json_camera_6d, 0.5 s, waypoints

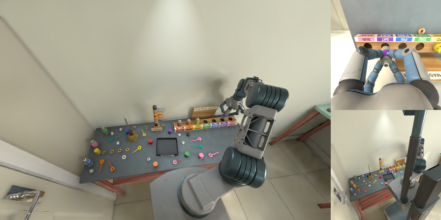R 465 21 881, -2 63 78, -80 -48 37, 27, tips 0 -22 157, 23 0 157, 0 24 157, -23 0 157. Base. Camera 789, 0 -68 -73
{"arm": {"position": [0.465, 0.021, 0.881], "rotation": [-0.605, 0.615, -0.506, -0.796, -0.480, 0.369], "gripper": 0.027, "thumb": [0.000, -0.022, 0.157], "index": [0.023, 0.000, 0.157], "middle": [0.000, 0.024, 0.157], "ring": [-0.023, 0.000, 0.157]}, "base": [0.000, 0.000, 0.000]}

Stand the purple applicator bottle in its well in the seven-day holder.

{"arm": {"position": [0.467, 0.030, 0.896], "rotation": [-0.605, 0.621, -0.498, -0.796, -0.480, 0.369], "gripper": 0.013, "thumb": [0.000, -0.014, 0.153], "index": [0.009, 0.000, 0.151], "middle": [0.000, 0.012, 0.151], "ring": [-0.011, 0.000, 0.151]}, "base": [0.000, 0.000, 0.000]}
